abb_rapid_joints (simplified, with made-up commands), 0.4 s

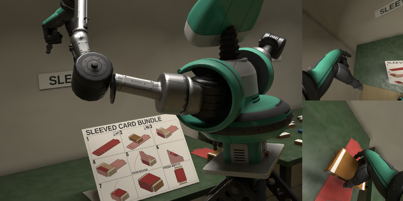R joints 26 114 -91 132 -15 -44 119, 198 -489 33, -8 -19 -98, 91 -42 1, 60, tips 13 -6 124, 17 93 126, 6 45 63, -10 43 56, -23 42 51. L joints 107 41 -50 89 70 -112 38, 502 211 563, 0 0 -100, -100 0 0, 72, tips 15 12 123, 15 -105 124, 6 -43 75, -10 -40 66, -21 -39 59. Torso joints 301. Base. Camera -312 1149 634, 46 -86 -20, -88 -47 -4
T_ROB_R: MoveAbsJ [26.1,113.5,-91.1,132.5,-14.8,-43.8,118.8], v10, fine, tool0;
T_ROB_R: g_MoveTo 59.6;
T_ROB_R: Set_thumb [13.5,-5.7,124.5];
T_ROB_R: Set_index [16.6,93.1,125.6];
T_ROB_R: Set_middle [6.0,44.7,62.9];
T_ROB_R: Set_ring [-10.1,43.2,55.9];
T_ROB_R: Set_little [-23.0,42.2,51.1];
T_ROB_L: MoveAbsJ [106.6,40.6,-50.2,89.0,69.9,-111.7,38.0], v10, fine, tool0;
T_ROB_L: g_MoveTo 71.7;
T_ROB_L: Set_thumb [15.1,12.3,123.0];
T_ROB_L: Set_index [15.1,-105.4,123.7];
T_ROB_L: Set_middle [6.1,-43.3,74.5];
T_ROB_L: Set_ring [-9.7,-40.3,66.0];
T_ROB_L: Set_little [-21.3,-39.2,59.4];
Set_torso [300.5];
Set_base [0.0,0.0,0.0];

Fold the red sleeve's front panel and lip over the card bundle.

T_ROB_R: MoveAbsJ [26.1,113.5,-91.1,132.5,-14.7,-43.8,118.8], v10, fine, tool0;
T_ROB_R: g_MoveTo 69.3;
T_ROB_R: Set_thumb [14.9,-10.0,123.8];
T_ROB_R: Set_index [15.7,103.0,124.7];
T_ROB_R: Set_middle [6.0,44.1,72.3];
T_ROB_R: Set_ring [-10.0,40.1,62.9];
T_ROB_R: Set_little [-21.3,40.0,56.9];
T_ROB_L: g_MoveTo 71.8;
T_ROB_L: Set_thumb [15.1,12.0,123.1];
T_ROB_L: Set_index [15.0,-105.7,124.2];
T_ROB_L: Set_middle [6.0,-43.2,73.9];
T_ROB_L: Set_ring [-9.7,-40.5,65.9];
T_ROB_L: Set_little [-21.1,-39.1,59.3];
